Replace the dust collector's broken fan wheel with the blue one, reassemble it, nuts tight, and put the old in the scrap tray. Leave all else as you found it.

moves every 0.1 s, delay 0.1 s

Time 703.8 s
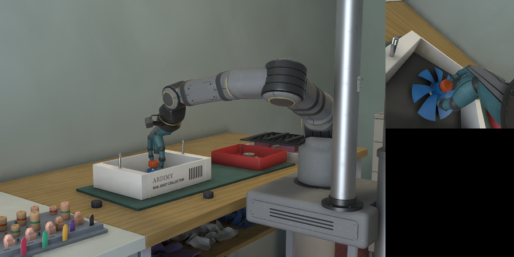C509 R477579602499600500453500588030t513512604i513572605m506537560e550519528

R510500500500486499500i500492500
R510500499500486499500i500491500
R509500497500486499500i500490500
R509501496499486500500i501489500
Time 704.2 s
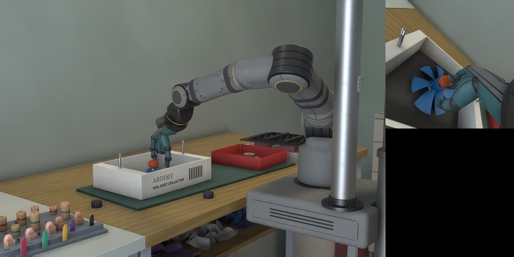C509 R480579603500600500441499580030t513512604i512572605m506537562e553512531

R508501495499486500500i502489500
R506500494500485500500i503489500
R504500493500485500500
R502500494500485500500
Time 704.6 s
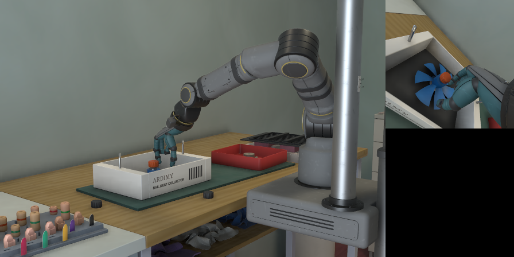C509 R483579602500600500430500572026t513512604i511564605m506537562e557505535

R501501495500485500500i502500500
R500500496500486500500i501503501
R499500496500486499500i500505501e505482522
R497500497500486499500i500506501e504484523
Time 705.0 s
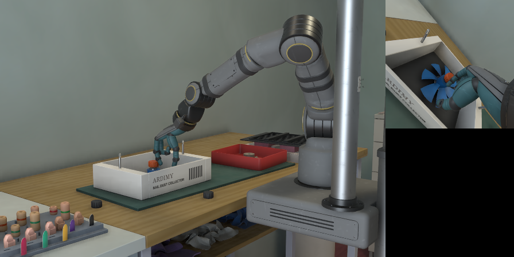C509 R483579599499600500420499560023t513512604i514559605m506537562e561498541

R496500498500486500500i500506500
R495500500500486500500i499506500
R494500502499486500500i499507500
R493500503499486500500i499508500
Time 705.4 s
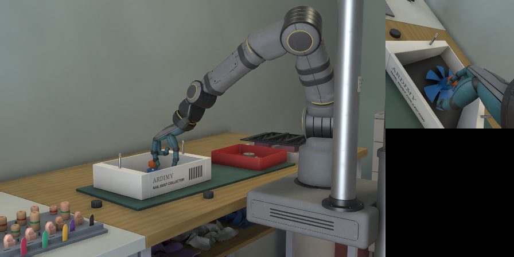C509 R483579598500600500412500548024t513512604i514561605m506537562e562493549

R492500505499486500500i499509500
R493500506500487500500i499510500
R493499508500487500500i498510500
R494499510500487500500i498510500
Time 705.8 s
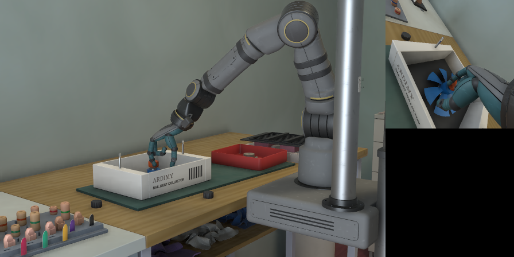C509 R481579598500600500406500534025t513512604i514564605m506537562e562489558

R495499511500487501500
R496499511500487501500i498505500
R497499511500487501500
R497499511500487500500i498499500
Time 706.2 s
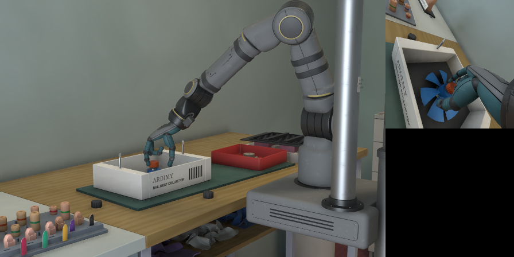C509 R479579601500600500402500521030t513512604i513572605m506537562e561488565

R498500511500487500500i498497500
R498500511500486500500i499495500
R499500511500486500500i500495500
R500500510500488500500i500494500
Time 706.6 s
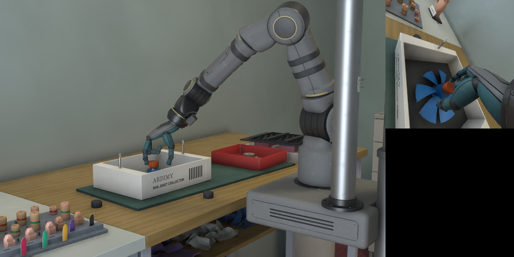C509 R478579604500600500400500507030t513512604i511572605m506537562e558488568

R501500508500492500500i500494500
Ri501493500
Ri501493500
Ri501492499
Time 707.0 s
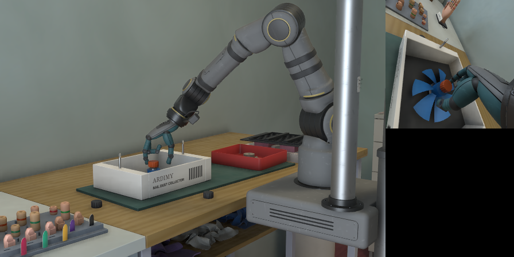C509 R478579606500600500400500496029t513512604i511570605m506537562e556489570

hold
Ri501491499
R502500502499499500500
R502500504499495500500i501491500
R503500507499491500500i501490500
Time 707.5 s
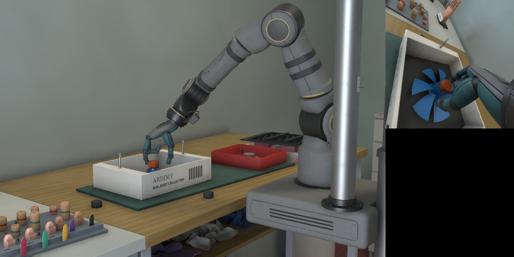C509 R478579606500600500400500495029t513512604i512569605m506537562e556489570

R504500508500488500500
R505500509500487500500i501489499
R506500509500487500500i502489499e489506502
R506500509500486499500i502488499e487507500
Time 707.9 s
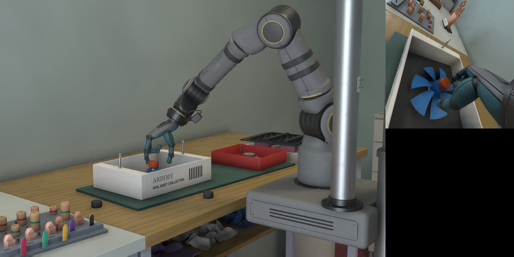C509 R478579608499600500401499484028t513512604i512569605m506537562e554490572

R506500507500486499500e488507501
R507500506500486499500i502488499e490506503
R507500505500486500500
R508500504499486500500i502493499
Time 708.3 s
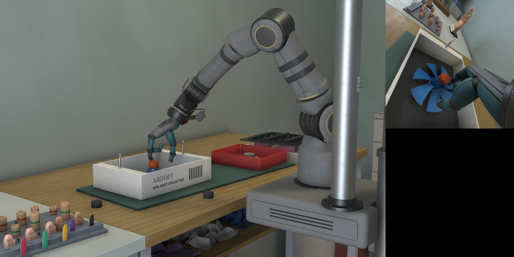C509 R480579611500600500405500470025t513512604i512562605m506537562e550492572

R507500503499486500500i502497500
R507500502500486500500i501501500
R506500501500486500500i501504501
R506500500500486500500i500506501e491506501
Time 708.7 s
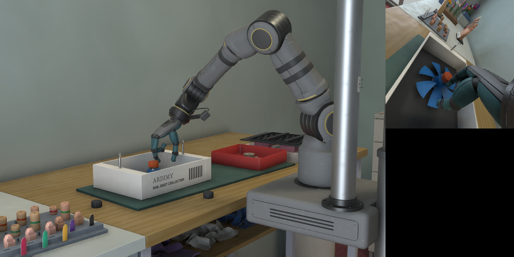C509 R482579612500600500410500457022t513512604i514557604m506537562e548493574

R505500499500486500500i500507501e489507499
R504500498500486500500i500507501
R502500496500486500500i500507500
R501500496500486500500i500508500
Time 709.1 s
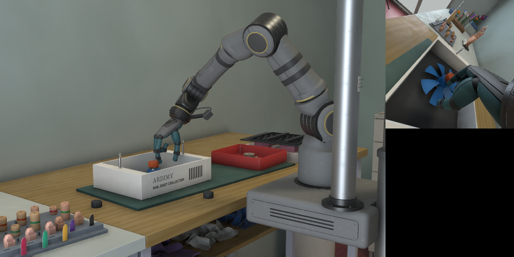C509 R483579611499600500417500444024t513512604i514561605m506537562e546495574

R500501495500486499500i499508500
R498501494500486499500i499509500
R496501494500486499500i499510500
R494501494500486500500e488511499
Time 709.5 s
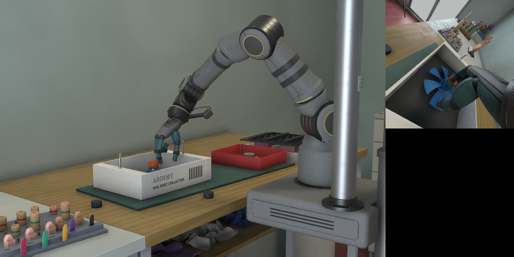C509 R484579610500600500426500433025t513512604i513562605m506537562e543496575

R493501495500486500500i499511501e486513497
R491500496500487500500i498512500
R490500497500487500500i498513500
R490500499500487500500i497511500
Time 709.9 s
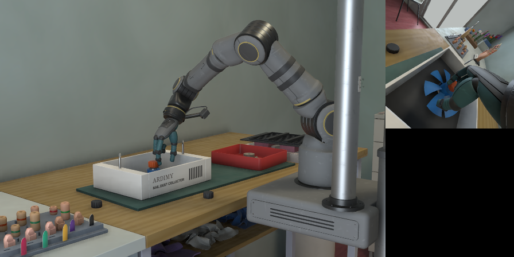C509 R482579608500600500437500422027t513512604i514567605m506537562e540499575

R490500500500487500500e486515502
R490500501500487500500i497502500e485517500
R491500501500487500500i498498500
R491500501500487501500i499495500
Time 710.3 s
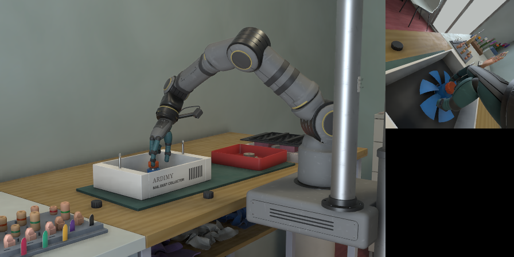C509 R479579608500600500449500414032t513512604i511576605m506537562e536504575

R491500502500487500500i500494500
R491500503500487500500i500494499
R491500504500486500500i501493499e487517506
R493499504500488500500i501493499e488517504
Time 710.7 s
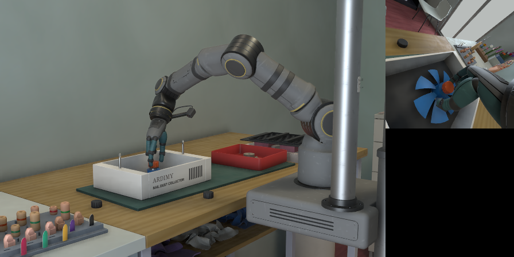C509 R476579608500600500461500408030t513512604i511572605m506537562e532508577

Ri501493500e490514502
R498500503500496500500i501492500
hold
Ri500491500
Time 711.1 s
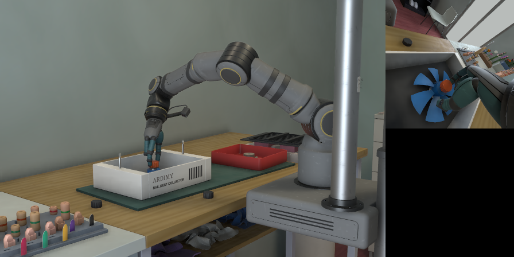C509 R475579608500600500470500405029t513512604i512570605m506537562e529512578

Ri500491500
hold
Ri501490500
hold
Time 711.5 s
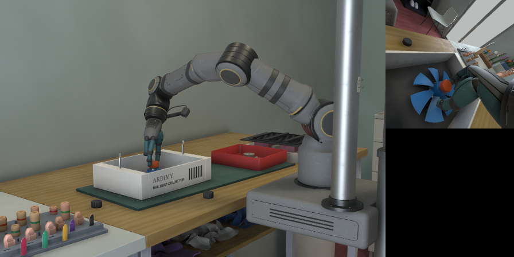C509 R474579608500600500470500405028t513512604i512569605m506537562e529513578

R500499503500500500500i501490500
R499499505i501489499
R498500506
R497500507500500500500i501489499
R498500508i501489499
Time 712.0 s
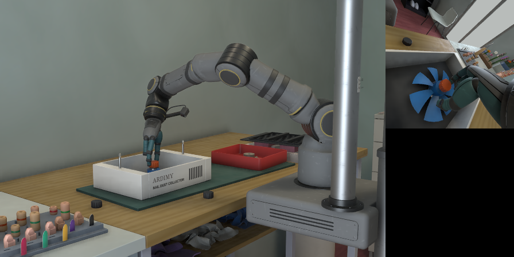C509 R474579609500600500471500404028t513512604i512568606m506537562e529513578

R498500509i502488499
R499500509500499500500
R500500509
R501500509i502488498
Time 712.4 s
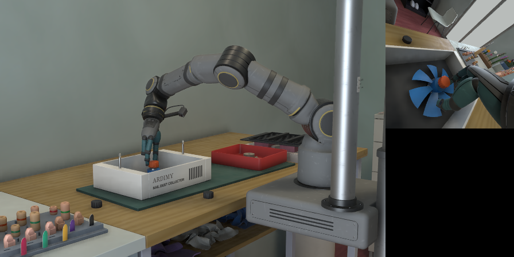C509 R473579611500600499471500404028t513512604i512568606m506537562e528514580

R503500509
R504500509500499500500
R504499508i502495499
R505499507i502498500
